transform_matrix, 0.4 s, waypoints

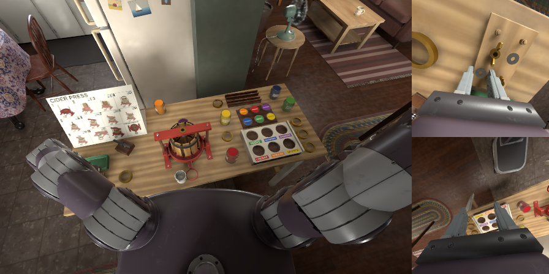R 208 -435 379, 0 1 -100, 0 100 1, 60. L 301 553 20, 0 0 -100, -35 94 0, 33. Base. Camera 7 -2 967, 50 0 -86, -1 -100 0
right matrix: -1.000 0.000 0.004 0.208 0.000 1.000 0.006 -0.435 -0.004 0.006 -1.000 0.379; gripper: 0.060
left matrix: -0.937 -0.349 0.000 0.301 -0.349 0.937 0.004 0.553 -0.002 0.004 -1.000 0.020; gripper: 0.033
base: 0.000 0.000 0.000

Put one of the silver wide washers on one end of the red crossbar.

right matrix: -1.000 0.000 0.004 0.209 0.000 1.000 0.005 -0.434 -0.004 0.005 -1.000 0.380
left matrix: -0.936 -0.353 0.000 0.300 -0.353 0.936 0.003 0.552 -0.001 0.003 -1.000 0.016; gripper: 0.000
